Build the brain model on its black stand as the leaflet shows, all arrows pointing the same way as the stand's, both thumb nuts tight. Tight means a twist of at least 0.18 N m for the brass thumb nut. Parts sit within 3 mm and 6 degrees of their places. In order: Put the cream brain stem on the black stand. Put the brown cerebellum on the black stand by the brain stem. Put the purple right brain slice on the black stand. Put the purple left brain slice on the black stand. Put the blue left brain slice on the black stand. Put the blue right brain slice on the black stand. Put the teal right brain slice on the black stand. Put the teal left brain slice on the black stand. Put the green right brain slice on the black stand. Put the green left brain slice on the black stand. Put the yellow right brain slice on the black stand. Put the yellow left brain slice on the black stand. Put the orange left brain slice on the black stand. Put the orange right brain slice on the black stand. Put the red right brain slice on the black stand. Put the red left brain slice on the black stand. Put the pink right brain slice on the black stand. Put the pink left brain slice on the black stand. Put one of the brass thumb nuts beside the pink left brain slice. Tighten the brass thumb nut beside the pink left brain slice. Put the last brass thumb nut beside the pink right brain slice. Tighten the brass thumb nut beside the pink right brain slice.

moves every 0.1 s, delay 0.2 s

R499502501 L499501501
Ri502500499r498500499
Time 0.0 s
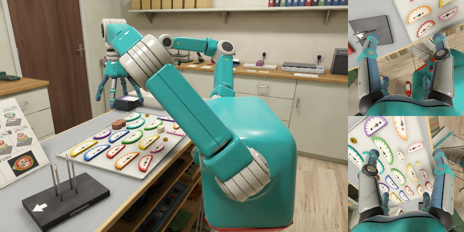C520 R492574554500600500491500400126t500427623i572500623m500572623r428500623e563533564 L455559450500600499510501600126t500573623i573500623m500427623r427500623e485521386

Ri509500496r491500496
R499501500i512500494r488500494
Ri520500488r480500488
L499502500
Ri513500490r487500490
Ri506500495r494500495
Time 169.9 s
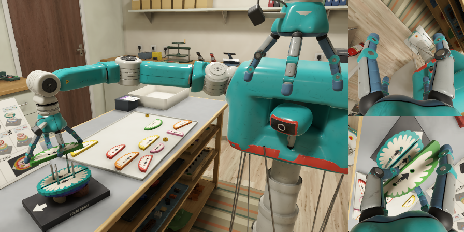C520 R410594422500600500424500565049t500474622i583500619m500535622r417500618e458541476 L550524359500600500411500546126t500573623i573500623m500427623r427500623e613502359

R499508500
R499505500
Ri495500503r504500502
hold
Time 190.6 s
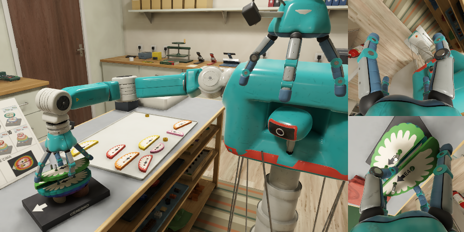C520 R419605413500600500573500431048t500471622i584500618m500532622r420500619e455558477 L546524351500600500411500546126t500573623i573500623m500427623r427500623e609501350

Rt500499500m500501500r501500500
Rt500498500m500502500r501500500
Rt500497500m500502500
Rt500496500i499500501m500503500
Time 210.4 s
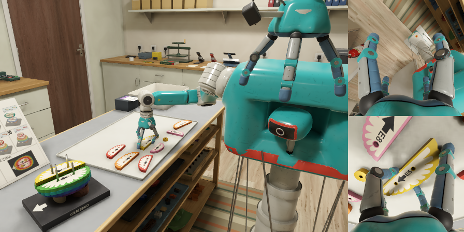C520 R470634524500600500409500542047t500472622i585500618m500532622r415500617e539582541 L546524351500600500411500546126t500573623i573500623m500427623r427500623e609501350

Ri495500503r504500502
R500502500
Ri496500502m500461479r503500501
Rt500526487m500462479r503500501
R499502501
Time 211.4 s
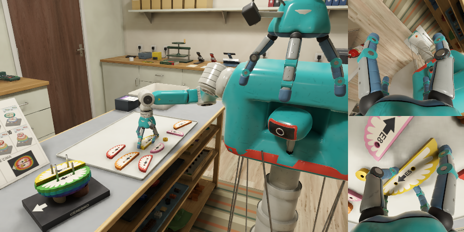C520 R470632524500600500409500542047t500472622i582500619m500532622r423500621e539582542 L546524351500600500411500546126t500573623i573500623m500427623r427500623e609501350

R477465467500522500500e465502497
R471473457500531500500e454504492
R469480454500537500500e450494492
R471483456500540500500e451482493
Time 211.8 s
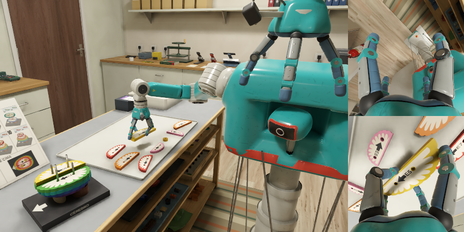C520 R463618514500600500422500562046t500472622i581500619m500532622r423500621e529579543 L546524351500600500411500546126t500573623i573500623m500427623r427500623e609501350

R475484459500541500500e456477493
R477485460499541501500e459477490
R478486461499541501500e462479487
R480486463500541500500e464476486
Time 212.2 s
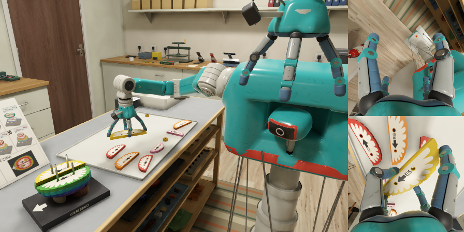C520 R451610495500600501470499595046t500472622i581500619m500532622r423500621e507574540 L546524351500600500411500546126t500573623i573500623m500427623r427500623e609501350

R481486464500541500500e466478483
R482486464500541501500e468481480
R483486464499540501500e470476479
R485486464499540501500
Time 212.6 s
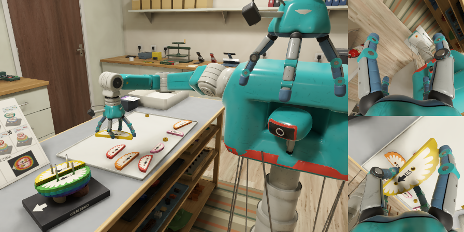C520 R442604479500600501530499595046t500472622i581500619m500532622r423500621e490564533 L546524351500600500411500546126t500573623i573500623m500427623r427500623e609501350

R486486463500541501500
R486487462500541501500
R487489461499541500500
R488491459499541500500
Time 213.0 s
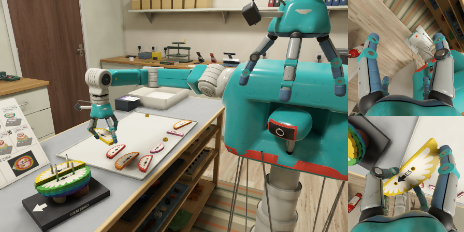C520 R435598463500600501579500562046t500472622i581500619m500532622r423500621e477556523 L546524351500600500411500546126t500573623i573500623m500427623r427500623e609501350

R489493459500539501500e480476467
R491495459500537501500e483472466
R492496461499533501500e487466466
R493497469499525501500e492468472
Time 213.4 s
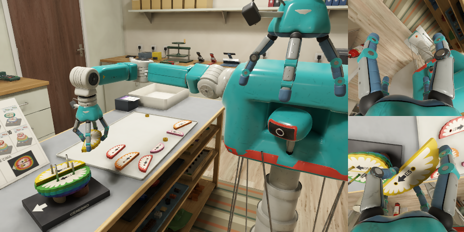C520 R430594446500600501600500507046t500472622i581500619m500532622r423500621e466547510 L546524351500600500411500546126t500573623i573500623m500427623r427500623e609501350

R494498478499519500500e494484479
R494499482499517500500e493504484
R495500481499516500500
R495500479499515500500
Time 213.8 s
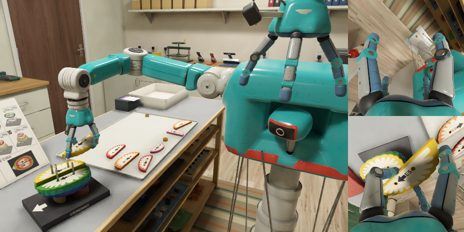C520 R427593433500600501596500471046t500472622i581500619m500532622r423500621e461536498 L546524351500600500411500546126t500573623i573500623m500427623r427500623e609501350

R494500470499519500500
R492500459500524500500
R494500461500521500500
R496500471500514500500
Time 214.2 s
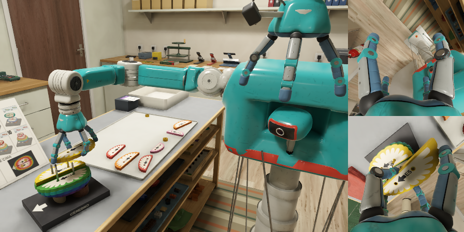C520 R425593421500600500584500446046t500472622i581500619m500532622r423500621e457546489 L546524351500600500411500546126t500573623i573500623m500427623r427500623e609501350

R498500486500507501500
hold
R499500501499500500500
hold
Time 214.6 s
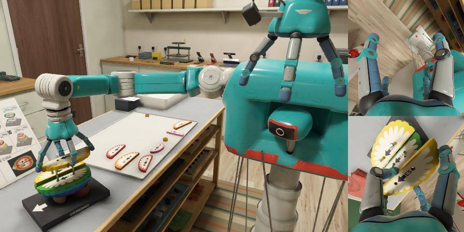C520 R423593410500600501573501432046t500472622i581500619m500532622r423500621e454553475 L546524350500600500411500546126t500573623i573500623m500427623r427500623e609501350

hold
hold
hold
hold
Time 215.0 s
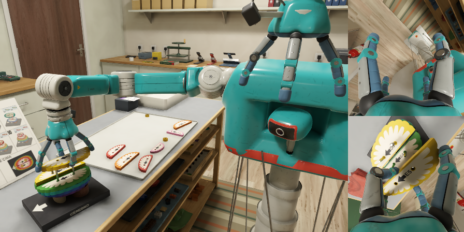C520 R423593410500600500573500432046t500472622i581500619m500532622r423500621e454553475 L546524351500600500411500546126t500573623i573500623m500427623r427500623e609501350

hold
hold
R499499502
hold
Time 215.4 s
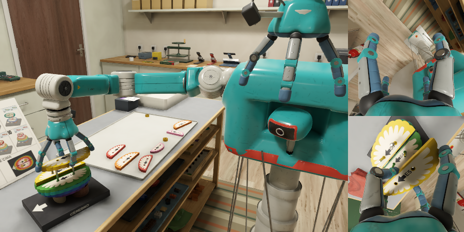C520 R423593410500600500573500432046t500472622i581500619m500532622r423500621e454553475 L546524351500600500411500546126t500573623i573500623m500427623r427500623e609501350

hold
hold
R492501506500501500500
R486502510
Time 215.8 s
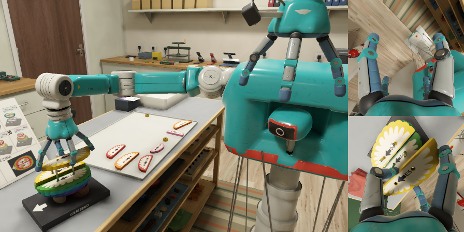C520 R423593410500600500573500432046t500472622i581500619m500532622r423500621e454552475 L546524351500600500411500546126t500573623i573500623m500427623r427500623e609501350

R488504509500501500500
R494507505
R497509502
R498509501
